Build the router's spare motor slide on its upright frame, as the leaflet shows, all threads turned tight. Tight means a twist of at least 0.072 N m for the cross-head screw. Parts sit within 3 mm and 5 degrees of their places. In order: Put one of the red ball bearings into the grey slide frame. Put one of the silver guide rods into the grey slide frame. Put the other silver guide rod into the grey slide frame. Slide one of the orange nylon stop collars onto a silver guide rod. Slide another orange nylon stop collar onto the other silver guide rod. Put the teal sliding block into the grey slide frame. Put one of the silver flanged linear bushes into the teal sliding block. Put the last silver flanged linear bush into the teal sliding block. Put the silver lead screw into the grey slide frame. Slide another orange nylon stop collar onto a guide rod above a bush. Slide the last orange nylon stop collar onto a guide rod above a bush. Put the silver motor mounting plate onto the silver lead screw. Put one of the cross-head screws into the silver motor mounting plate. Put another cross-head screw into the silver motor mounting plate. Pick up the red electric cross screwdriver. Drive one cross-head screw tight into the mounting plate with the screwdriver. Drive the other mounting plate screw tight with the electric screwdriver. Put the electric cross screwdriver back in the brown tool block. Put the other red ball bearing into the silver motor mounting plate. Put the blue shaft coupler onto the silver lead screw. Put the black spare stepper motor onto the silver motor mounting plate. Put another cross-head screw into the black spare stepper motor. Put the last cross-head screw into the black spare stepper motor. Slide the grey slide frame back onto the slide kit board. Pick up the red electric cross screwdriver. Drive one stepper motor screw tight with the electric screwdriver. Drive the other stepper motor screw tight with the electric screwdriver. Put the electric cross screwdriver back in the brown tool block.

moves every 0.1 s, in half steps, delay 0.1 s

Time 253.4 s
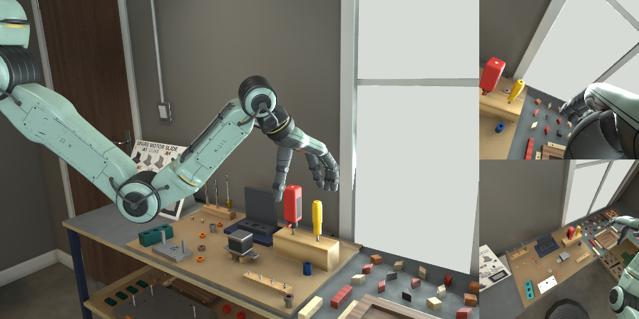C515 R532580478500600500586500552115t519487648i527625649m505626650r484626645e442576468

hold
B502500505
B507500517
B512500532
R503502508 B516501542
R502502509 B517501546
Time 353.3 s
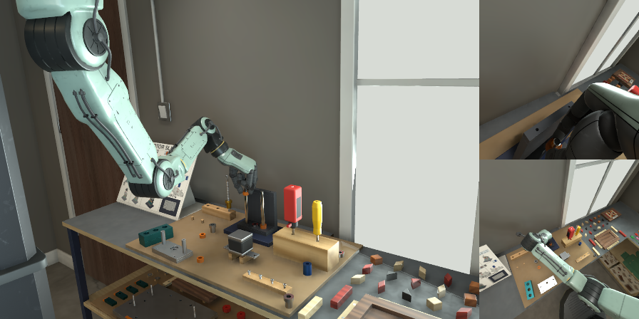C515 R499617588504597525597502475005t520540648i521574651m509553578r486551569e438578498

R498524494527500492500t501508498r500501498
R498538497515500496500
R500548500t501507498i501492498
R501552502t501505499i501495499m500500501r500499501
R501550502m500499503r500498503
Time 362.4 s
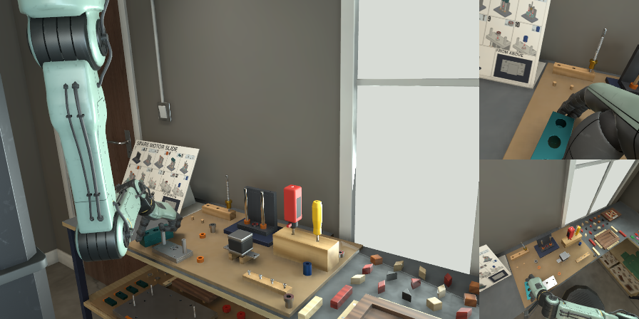C515 R419648579474591531577500564112t519489648i531620649m508621649r487549579e421592453

Rt500509502i500495501m500497501
Rt500521504i500490502m500492501r500500497
Rt501532504i499485502m500487500
Rt501533503i499484502m500485500r500500496
Ri499483502r500500497
Rr500500497
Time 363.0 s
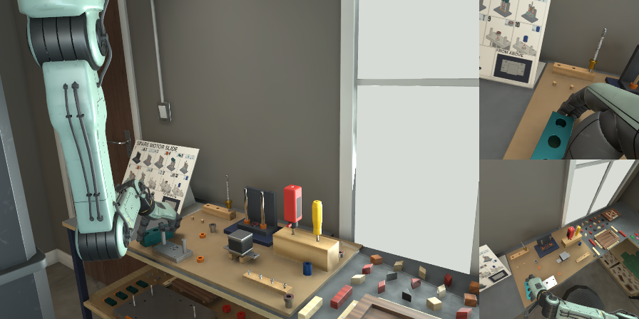C515 R419648579474591531577500564107t519492649i531619650m508619650r487549576e421592453

Rr500500497
Rr500501497
hold
R500496500r500501497
R502488499
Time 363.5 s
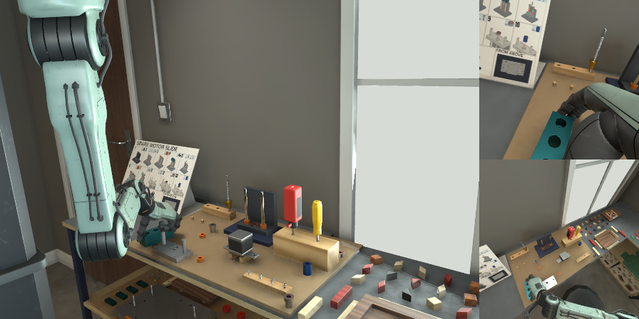C515 R419648579474591531577500564107t519493649i531619650m508619650r487550571e421592453

R505466494500506500500r500501497
R514444489500516500500
R533434490500526500500
R551434494500532500500
R564436499500536500500
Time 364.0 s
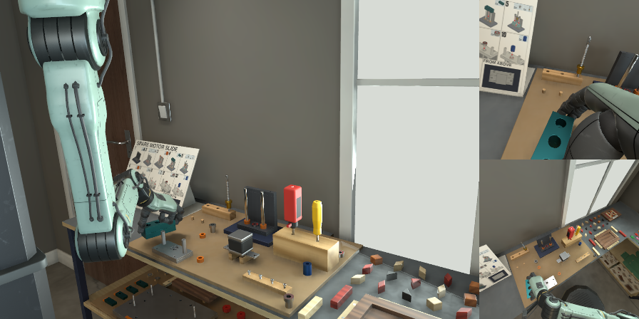C515 R423638577478591534584500555107t519493649i531619650m508619650r486551568e421592452

R571440504500538500500
R574442504500536500500
R572440503500536500500
R572442503499536498500
R572442506500538497500
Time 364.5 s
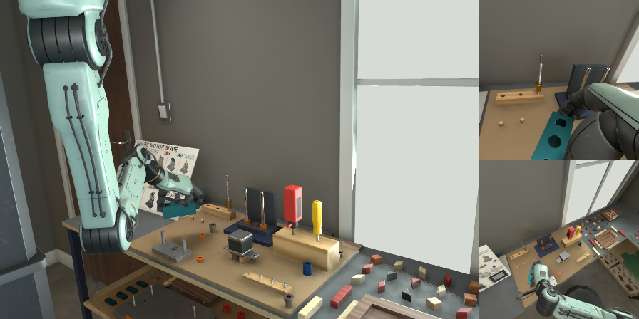C515 R443622578490591540597501523107t519493649i531619650m508619650r486551568e421592460

R574444504500538497500
R576448505499536498500
R579456505500536500500
R582464505500538500500
R585472506499538498500t503531503m499484500r500501500
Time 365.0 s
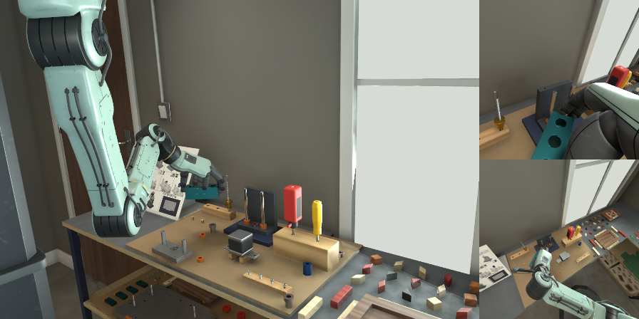C515 R466608580506591541599501485107t519493649i531619650m508619650r486551568e425588479

R588478506499536498500
R588482506500536500500
R588482506502536499500
R588482506500536497500
R584484504499534498500
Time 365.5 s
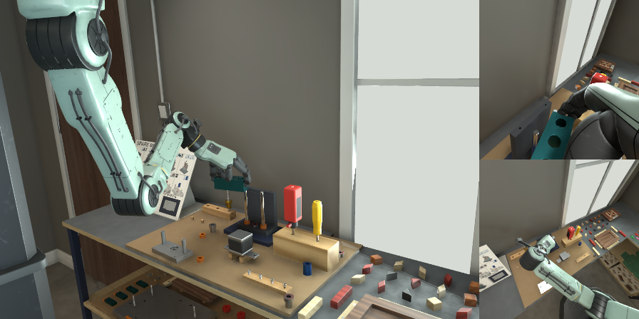C515 R491603582519591536588501452107t520493649i530619650m508619650r486552568e433580495

R565494503499528498500
R544504502500518500500
R520506500502510499500
R504504499
hold
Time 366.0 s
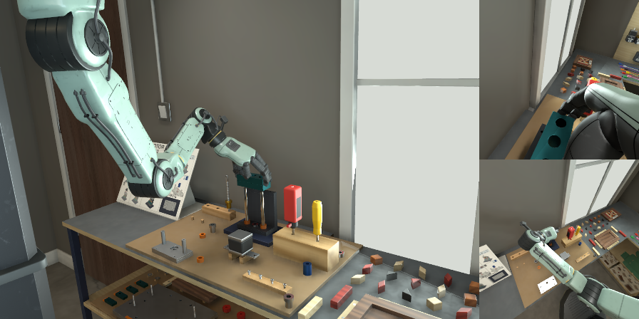C515 R505604582526591531577500436107t520493649i530619650m508619650r486552568e438575502

hold
Rt501531503
hold
R499498498
R499502498
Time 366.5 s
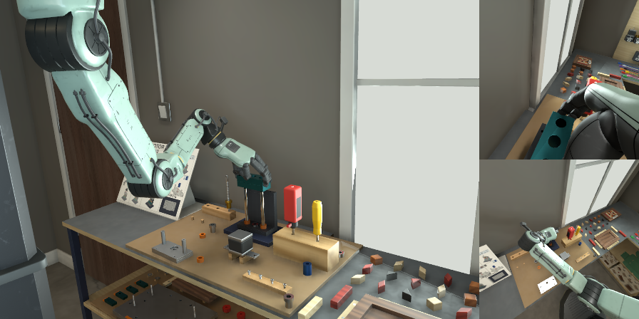C515 R505604582526591532577500436107t520493649i530619650m508619650r486552568e438576502

R498506497499498498500
R498510497
R499514498
R499520498
R499530498
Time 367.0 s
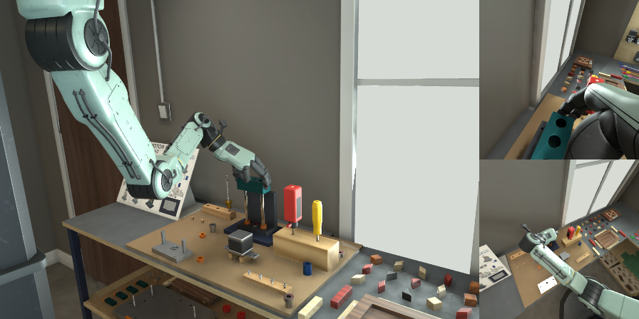C515 R505608582527591531577499437107t519493649i530619650m508619650r486552568e438576500

R499540498
R499546498
R499548498
R499548498
R499548498t500530503m500485500
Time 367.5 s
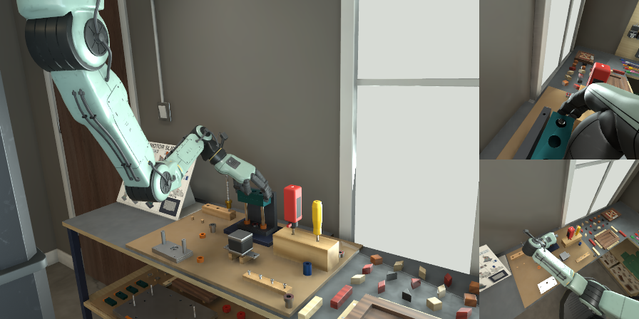C515 R505619582527591531577499437107t519493649i530619650m508619650r486552568e437577499

R500548500
R500548500
R499544498
R499530498
R499516498
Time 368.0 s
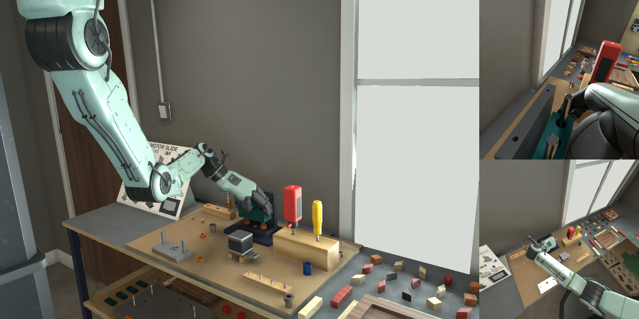C515 R505633582527591531577499437107t518493649i531619650m508619650r486552568e437577499

hold
Rt503530503i499482502
hold
hold
R502500499501502502500
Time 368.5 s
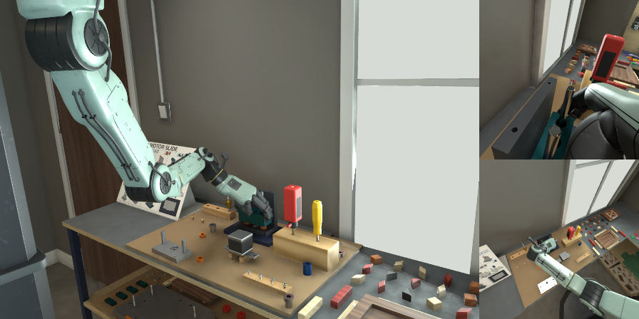C515 R505636582527591531577499437107t519493649i530619650m508619650r486552568e437577499

R502502499501504502500
hold
R499500498
hold
hold
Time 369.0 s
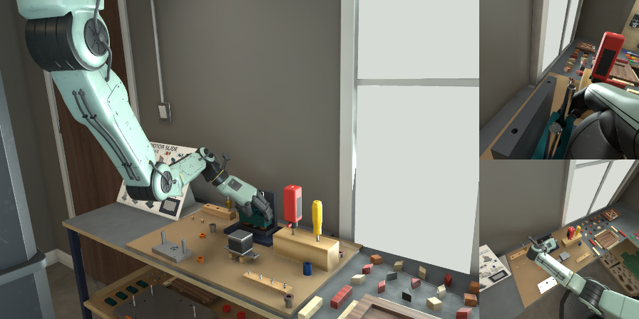C515 R505637582527591531576500435107t519493649i530619650m508619650r486552568e438577499

Rt497495499i500502500m500508500
R500498500t496487496i502512497m501512499
Rt496487495m501512498
R500502500t498488495i501512496m500512497
Rt500497499i498504499m498507499
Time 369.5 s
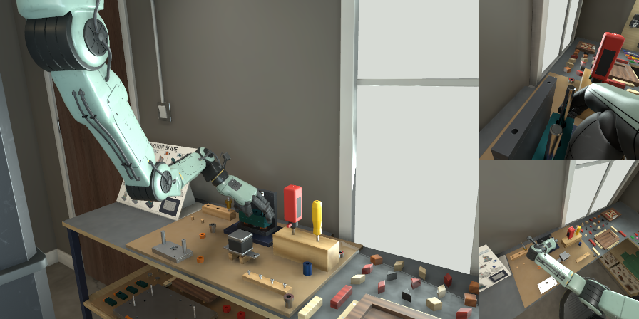C515 R505636582527591531576500435115t515480645i532630647m509631649r486552568e438577500

Rt501504502i497501500m497504500
Rt501505502i497500500
R499500498i498501500
hold
hold
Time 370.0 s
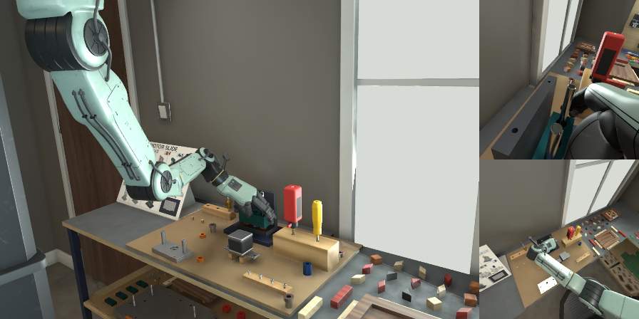C515 R505637582527591531576500435115t516482645i528634646m506637648r486552568e438577500

hold
R500494500i500502499
R500484500
R500472500
R496464498
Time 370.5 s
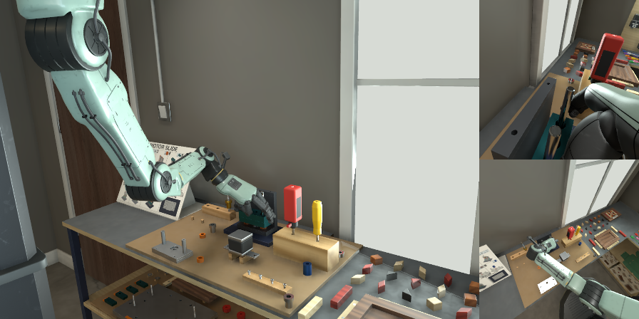C515 R505634582527591531576500435115t516482645i528632647m506637648r486552568e438577499

R476466491
R456474485
R458484484498500501500
R470490490
R486496495
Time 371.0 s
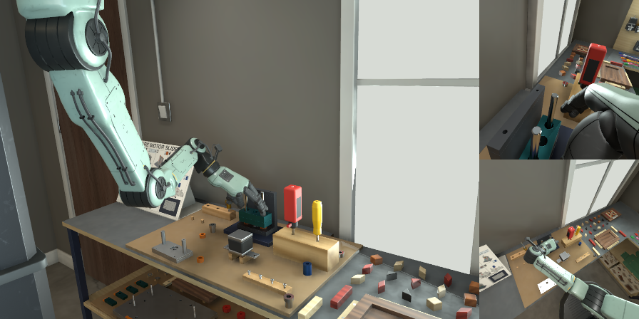C515 R497627579526591531576500435115t516482645i528632647m506637648r486552568e434580495

hold
hold
hold
hold
Rt501501500i499501499m499491502
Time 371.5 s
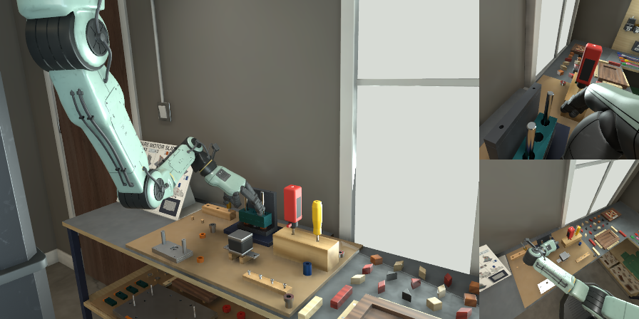C515 R496627579526592531576500435115t516482645i528632647m506637648r486552568e433580495

Rt502502501i496499500m499464498r500499502
Rt502504502i493496501m501427472r500498505
Rt503504502i494497501m503433449r500499507
Ri496498500m502461449r500499507
Rr500499506
